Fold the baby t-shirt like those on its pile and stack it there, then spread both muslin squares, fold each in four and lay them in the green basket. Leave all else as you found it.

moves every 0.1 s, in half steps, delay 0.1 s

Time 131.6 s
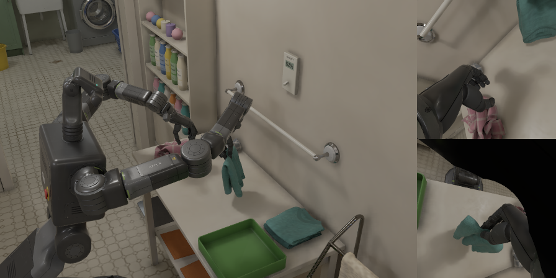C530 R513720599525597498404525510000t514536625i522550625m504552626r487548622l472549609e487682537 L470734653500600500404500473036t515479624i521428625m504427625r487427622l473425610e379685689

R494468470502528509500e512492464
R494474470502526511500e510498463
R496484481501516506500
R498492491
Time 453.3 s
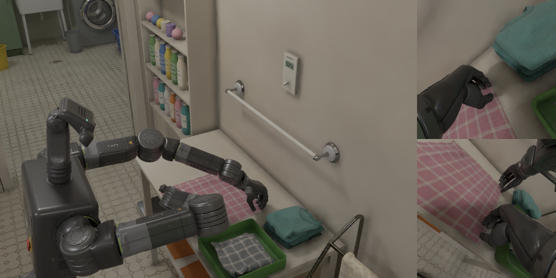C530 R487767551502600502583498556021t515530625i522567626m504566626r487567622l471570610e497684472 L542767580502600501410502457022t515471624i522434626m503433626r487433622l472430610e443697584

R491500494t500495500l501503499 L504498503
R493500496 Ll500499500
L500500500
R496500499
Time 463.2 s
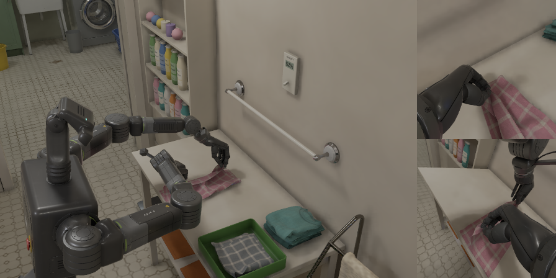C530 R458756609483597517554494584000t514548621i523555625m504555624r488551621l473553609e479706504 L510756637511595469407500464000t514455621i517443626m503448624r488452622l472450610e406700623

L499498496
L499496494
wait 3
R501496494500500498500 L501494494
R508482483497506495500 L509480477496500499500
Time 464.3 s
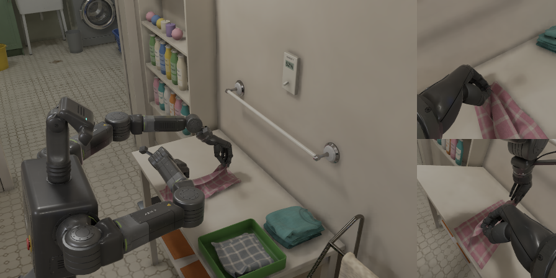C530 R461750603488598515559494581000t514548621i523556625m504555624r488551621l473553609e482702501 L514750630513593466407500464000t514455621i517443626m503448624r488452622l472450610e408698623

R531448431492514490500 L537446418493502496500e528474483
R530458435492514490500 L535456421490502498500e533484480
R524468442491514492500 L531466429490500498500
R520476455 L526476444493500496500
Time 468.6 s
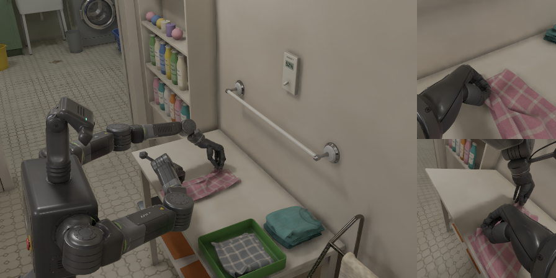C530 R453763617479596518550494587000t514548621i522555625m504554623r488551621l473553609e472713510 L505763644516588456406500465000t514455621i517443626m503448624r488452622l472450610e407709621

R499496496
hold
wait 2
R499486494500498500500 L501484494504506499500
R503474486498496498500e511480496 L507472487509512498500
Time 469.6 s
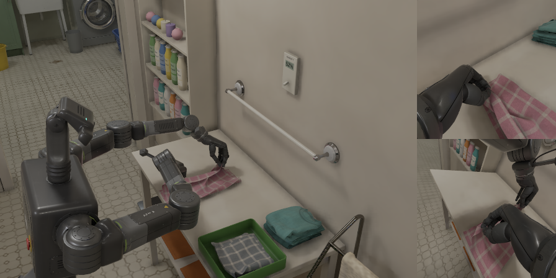C530 R456755611481597516544494590000t514548621i522555625m504554623r488551621l473553609e477708506 L509755639512592463402505479000t514455621i517443626m503448624r488452622l472450610e408706621

R524450444497486493500 L529450441521530496500e522468490
R524452444497486493500 L529452441521530496500
R522458443495486493500 L529456441521530496500
R524460444495486493500 L529456441522530494500
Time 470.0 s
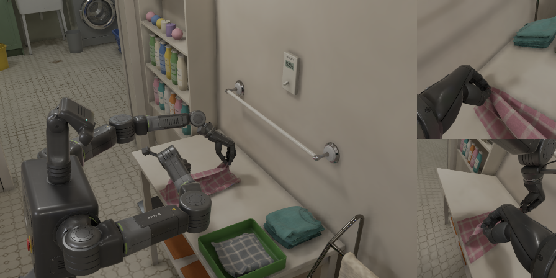C530 R462746599485598512535494593000t514548621i522555625m504554623r488551621l473553609e486702496 L515746628508597476400509501000t514455621i517443626m503448624r488452622l472450610e412700620

R522464445495486493500 L527462440522530494500
R521466447497486493500e523474456 L526466444524530495500
R518470451497486495500 L523470450524530495500
R518474455497486493500 L522474453522530494500
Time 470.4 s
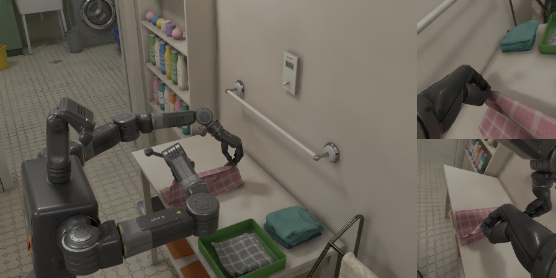C530 R467739588489599509525494597000t514548621i522555625m504554623r488551621l473553609e492697487 L521739617508599490404510524000t514455621i517443626m503448624r488452622l472450610e417696617

R514484464495486493500 L516482461521528496500
R510488473495486495500 L512486470519526496500
R506492483496490497500 L508492483515520497500
R502496490498494498500m500495498 L504496491511514498500
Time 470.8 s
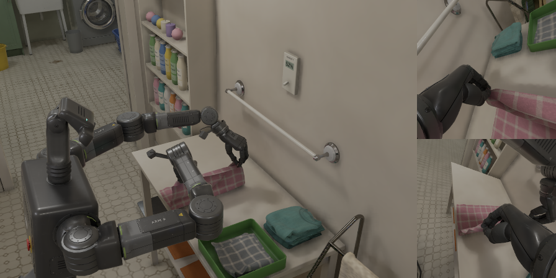C530 R470736582492600505516496599000t513549620i522555626m504554623r488551621l473553609e494694480 L525736610510599503411508544000t514455621i517443626m503448624r488452622l472450610e422693613

L501496494
hold
Lm502507497
hold
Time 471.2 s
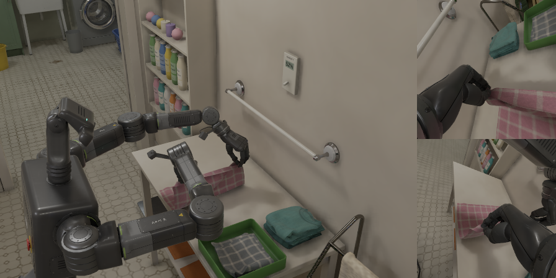C530 R470736581493600504514497599000t513549620i522556626m504554623r488551621l473553609e495693480 L525736610511599506413507548000t514455621i517443626m504448625r488452622l472450610e423693612

hold
Lt504478489
hold
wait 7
R492504509 L497504504502500498500
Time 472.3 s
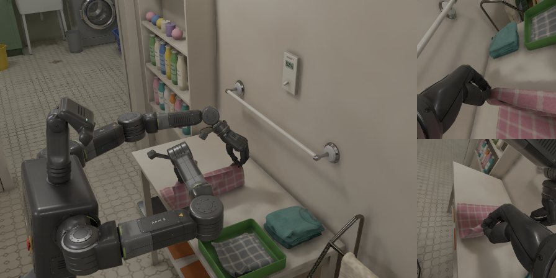C530 R470736581493600504514497599000t513549620i522556626m504554623r488551621l473553609e495694480 L525736610511599505412507548000t514456621i517443626m504448625r488452622l472450610e423693612

R483512521 L494512511
R479524532 L486524526502498498500
R478532538 L480532537e483514513
R475540544t505519490r500499500 L477540544502498498500
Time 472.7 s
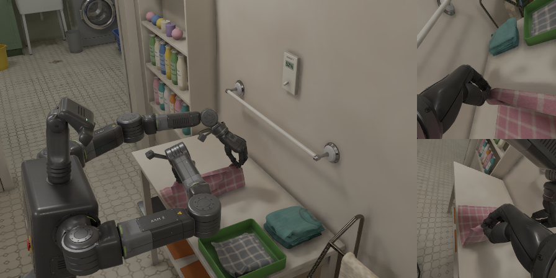C530 R467739586493600504514497599000t513549620i522556626m504553623r488551621l473553609e493695484 L523740614512599507412507547000t514456621i517443626m504448625r488452622l472450610e422695613

R472544547i498482492e474520548 L474544546503498496500
R472546547 L474546548
R472548547 L474546546502498498500
R472550545i493485493l500499500 L476546546502498498500
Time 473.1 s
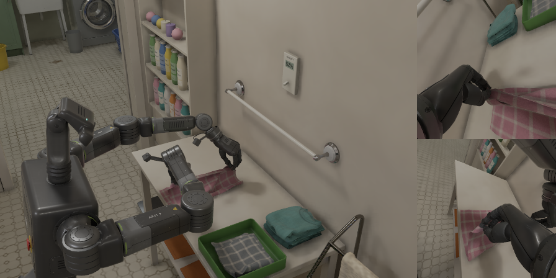C530 R461750598493600504514497599000t515551620i527554625m504552623r488550621l473553609e486701496 L518751625513599508412508546000t514456621i517443626m504448625r488452622l472450610e416701617

R474546546 L477544544502498498500
R475542542i495484493 L477540540502498498500
R478536538m501495498 L479534534502498498500
R481528533 L481528531502498498500
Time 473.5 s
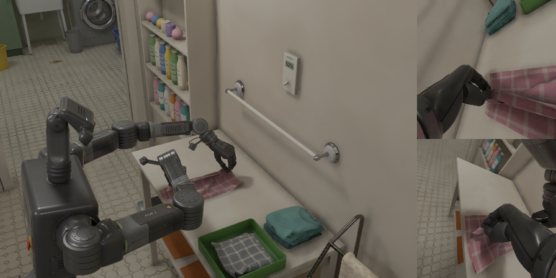C530 R457758606493600504514497599000t513552619i523555626m504554623r488550621l473552609e480705503 L514759633514599510411508545000t514456621i517443626m504448625r488452622l472450610e414705618

R484524527 L484522527502498498500
R485518521 L485516523502498498500
R489514516 L488512518502498498500
R492506509 L492506509502498498500
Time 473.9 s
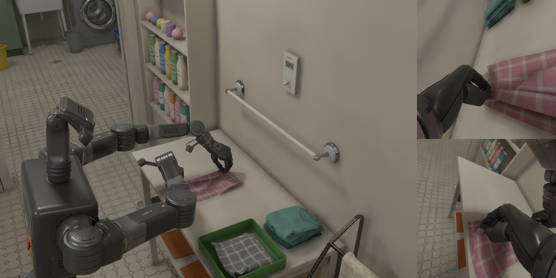C530 R454764612493600504514497599000t514553619i525554625m504554623r488550621l473552609e474709509 L511764639515598511410509544000t514456621i517443626m504448625r488452622l472450610e412708619

hold
hold
hold
hold
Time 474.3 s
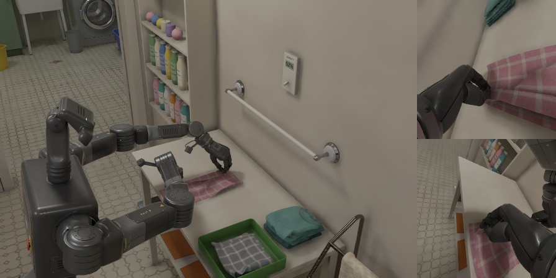C530 R453764613493600504514497599000t514553619i525554625m504554623r488550621l473552609e473709510 L510765640515598512410509543000t514456621i517443626m504448625r488452622l472450610e411709619

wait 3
R498498502 L498498498
R497500504t504515492 L498500502
Rt503506496i495490495m500499499r499504500l499504500 Lt503486494i503514494m500502498r500496500l500496500
Rt502489503i496502499m500506501r500507500l499508500 Lt502503500i503500499m500493500r500490501l499488501
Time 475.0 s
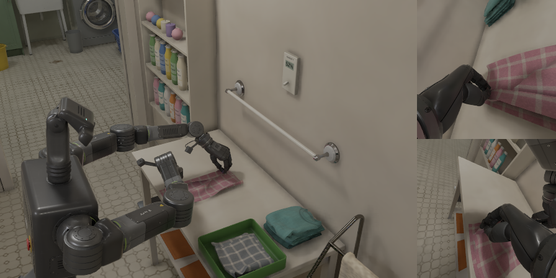C530 R453764613493600504514497599000t514553619i525554625m504554623r488550621l473552609e472710510 L510765641515598512410509543000t514456621i517443626m504448625r488452622l472450610e411709619

Rt501477505i497510500m500509501r500511500l500511500 Lt500515502i503493499m500488500r500486501l499486500
Rt502474506i498512500m500509502l500508500 Lt499518503i501492499m500488501r500491500l501487500
Rt503477504i499509500m500507501r500509500l500508500 Lm500492501r500492499l501493499
R498498498t501492501i500504500 Lt500505501m500498500l501496499
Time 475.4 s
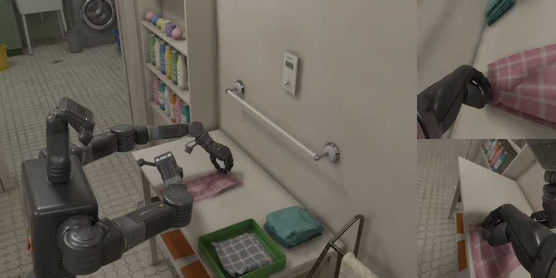C530 R453765614493600504514497599014t514534623i521563625m504562625r488560621l472562609e472710510 L510765641515598512410509543015t515467623i521437625m504437625r488439622l471436610e412709619

Rt500499500i500500501
Rt500503500i500499500
R498492498 L496490497i500501500
R498484498t500502500 L496484499
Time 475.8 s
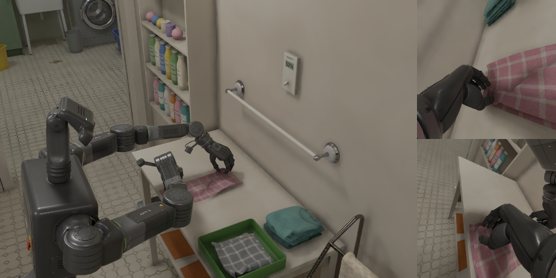C530 R453765614493600504514497599025t515527624i521566626m504566625r488566621l472567609e472710511 L510765641515598512410509543023t515472624i521434625m504434625r488434621l472432609e412709619

R498472498e502480502 L498474500500494502500
R502464492 L500466498497486504500e499474504
R506458481 L501462494495478505500
R512454470 L501462494494472507500
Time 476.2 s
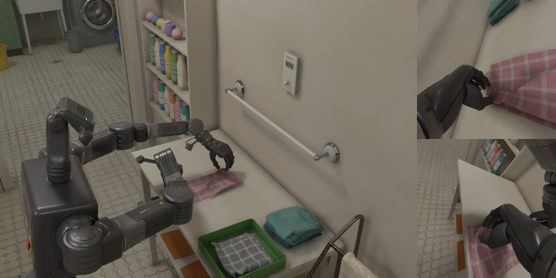C530 R453760613493600504514497599023t515528625i521566625m504566625r488566621l472567609e473706510 L510761641514598512408508539022t515472624i521435625m504435625r488434621l472432609e411706620

R520460455 L502470492494470509500
R526466444 L503474495494468509500
R529478437 L503482495494470509500
R527484438 L501488496494474507500
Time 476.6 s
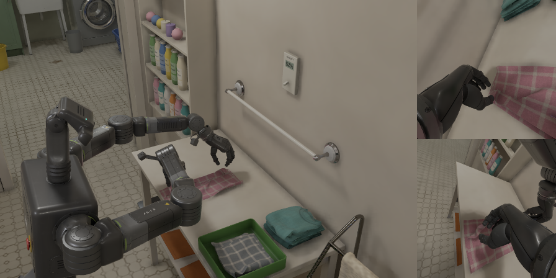C530 R458752604493600505514496599023t515528625i521566625m504566625r488566621l472567609e483702500 L510754641504600509401503516022t515472624i521435625m504435625r488434621l472432609e411699621

R519492459e525492466 L498494498497484505500
hold
R498498498
hold
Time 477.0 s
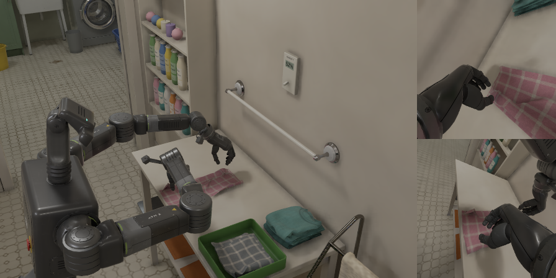C530 R461751597493600505514496599023t515528625i521566625m504566625r488566621l472567609e486701495 L511754640500600507400500506022t515472624i521435625m504435625r488434621l472432609e411698620

hold
Li500499501
L499498496t512494500i500489502m500496502r500499500
Lt537478493i502463498m500484504r499488502l499497501
Lt548460478i503444487m500451501r498469502l495483499
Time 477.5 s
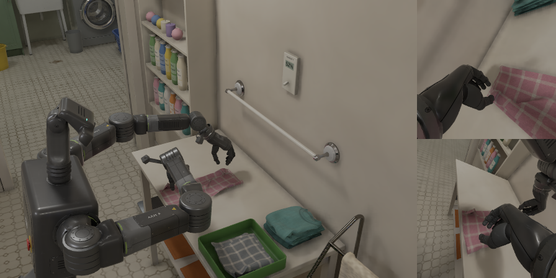C530 R461751597493600504514497599023t515528625i521566625m504566625r488566621l472567609e486701495 L510754640501600507400500506023t518471624i521432626m504434626r488434621l472432609e411698620

Lt536447463i504443476m500427483r496442491l491466492
Lt504444457i503461476m500440478r496442479l490459484
Lt490462469i502482485r498462480l493466480
Lt488483488i501493493r500486489l497482486
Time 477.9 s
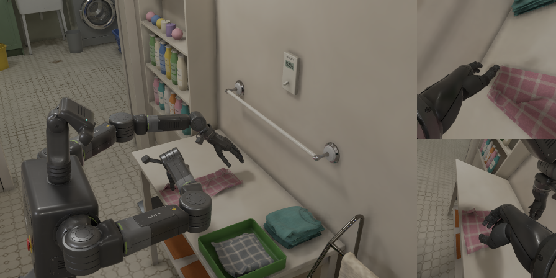C530 R461751597493600504514497599023t515528625i521566625m504566625r488566621l472567609e486701495 L510754640501600507400500506031t567405580i526362603m504356612r483369610l462391598e411698620

Lt497500501i497507507m500504503r500496497l500492492
Lt498513510i491535524m500534516r501519512l500503503
Lt490526513i490568528m500583505r503565514l504534516
Lt477537509i495577514m502590469r506592482l513571503
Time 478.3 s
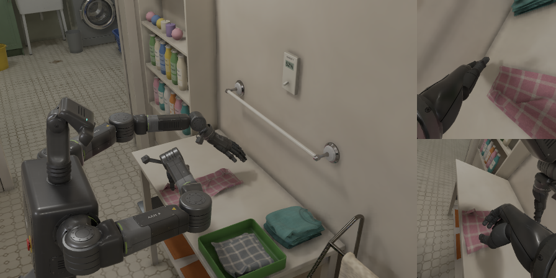C530 R461751597493600504514497599023t515528625i521566625m504566625r488566621l472567609e486701495 L510754640501600507400500506019t560402579i522371611m504365617r483366608l461380589e411698620

Lt466541496m503560453r506570449l516572470
Lt468543493r503530455l508541458
Lt472541492i500510498l506510473
Lt474541491m500501494r500501494l503500490
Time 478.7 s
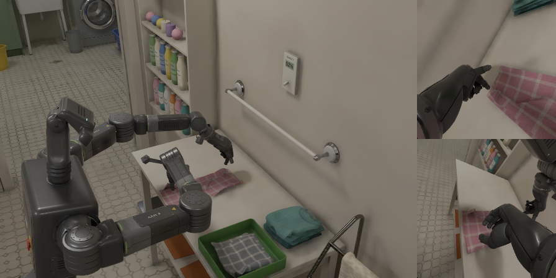C530 R461751597493600504514497599023t515528625i521566625m504566625r488566621l472567609e486701495 L510754640501600507400500506000t551413591i516441627m506456581r490460573l475461571e411698620

R501496494 L496496497t475541491i499507499m500501498r500500495l501500496
R515496468500504498500 L480494490501496494500t475541491i498506499m500500498l500500497
R533496439500510498500 L461494480504492489500t486545483m500500498r500499499e435486536
R540496427500512500500 L445494472505490487500t490531495i499505498e418480540
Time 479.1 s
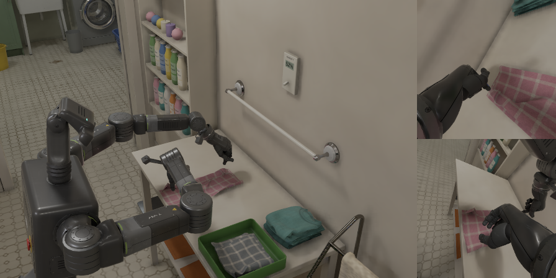C530 R464751593494600504516497599023t515528625i521566625m504566625r488566621l472567609e490701490 L508754640503600508400503504000t533437584i516447626m506457576r490460566l478461560e404697624

R540496427500512500500 L439494467503490486500t496509498
R539498432500514500500 L436498466501490486500t498504499i499504499
R535498440500514500500 L434498464503488486500t498503499
R532498445500510502500 L423500457503488484500t497502500i499502499
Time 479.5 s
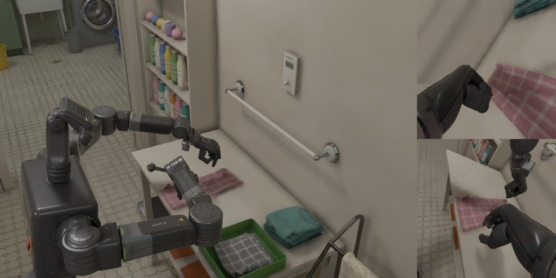C530 R471750581495600505524496597023t515528625i521566625m504566625r488566621l472567609e494701479 L498753634511599511401512498000t526455580i517450625m506457574r490460566l478461560e391694630

R529500449500508500500e514496452 L416500452504486480500t497500500
R528500453500508500500 L407504444504486480500i499500500
R528500455500508500500 L406504440504486480500i499500500
R525500458500506500500 L414506443504486480500t499500500i500501500
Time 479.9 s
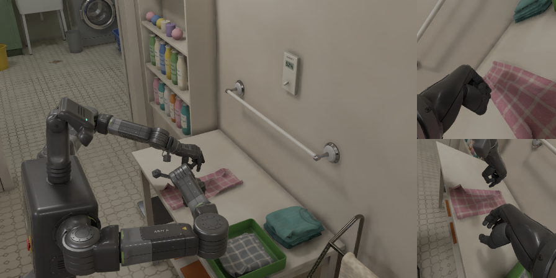C530 R477751570495600506531496595023t515528625i521566625m504566625r488566621l472567609e498701468 L481754625523596516404525489000t522456580i517451625m506457574r490460566l478461560e371697633

R522502462498506500500 L425506450504486478500
R521502466498508500500 L438508456503490484500
R520502472500508500500 L450510465502494490500
R514502480 L459514471501496494500
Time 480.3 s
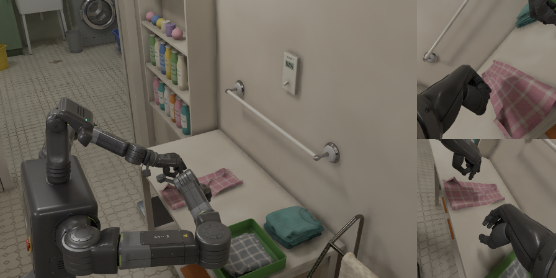C530 R483751562495600506536497593023t515528625i521566625m504566625r488566621l472567609e499702459 L464756614535591521410539481000t521456580i517452625m506457574r490460566l478461560e354702631

L464516474501496494500
R498498498 L470518477503496495500
L477520481503496495500
L488514487501496496500
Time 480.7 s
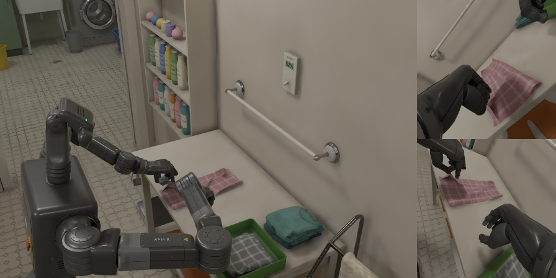C530 R484752560495600506537496593023t515528625i521566625m504566625r488566621l472567609e499702458 L458759610538590523412542479000t521456580i517452624m506457574r490460566l478461560e351703631

hold
L498498498500500500500
hold
hold
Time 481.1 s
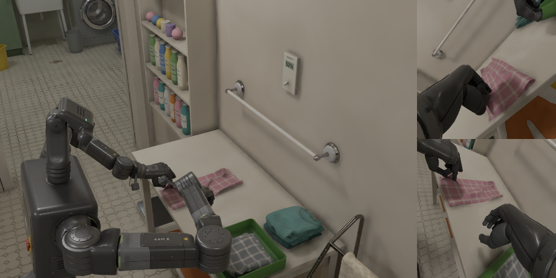C530 R484752560495600506537496593023t515528625i521566625m504566625r488566621l472567609e499702458 L456761609539589524413544478000t521456580i517452624m506457574r490460566l478461560e351704630

hold
hold
L500498500
hold
L500498500
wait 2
L494512501
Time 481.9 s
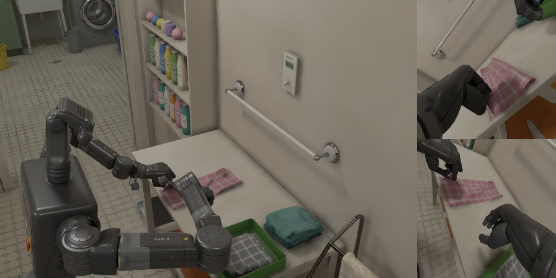C530 R484752561495600506537496593023t515528625i521566625m504566625r488566621l472567609e499702458 L456761609539589524413544478000t521456580i517452624m506457574r490460566l478461560e351704630

L487524505
L483530513
L486522520
L484514527
